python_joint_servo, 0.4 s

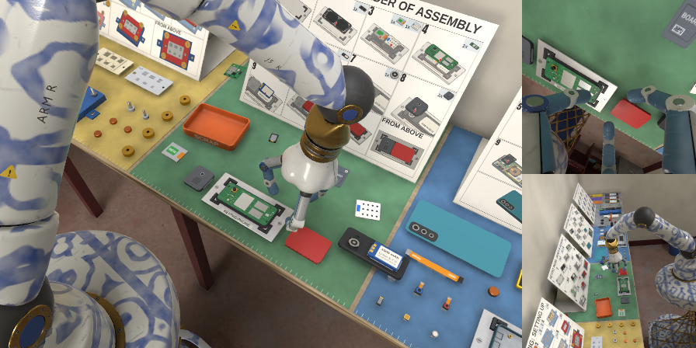R joints -21 45 -46 108 42 60 38, 452 -65 49, -17 15 -97, 8 -98 -17, 58, tips 0 -37 138, 32 18 138, -32 18 139. Torso joints 538. Base. Camera 141 -272 647, 44 39 -81, 65 -76 -1
arm.servo_j([-0.373, 0.783, -0.797, 1.884, 0.737, 1.040, 0.656])
arm.gripper.move(0.058)
arm.move_thumb(0.000, -0.037, 0.138)
arm.move_index(0.032, 0.018, 0.138)
arm.move_middle(-0.032, 0.018, 0.139)
torso.move(0.538)
base.move(0.000, 0.000, 0.000)

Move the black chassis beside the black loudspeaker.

arm.servo_j([-0.112, 0.936, -0.800, 1.577, 0.689, 1.265, 0.583])
arm.move_index(0.032, 0.019, 0.138)
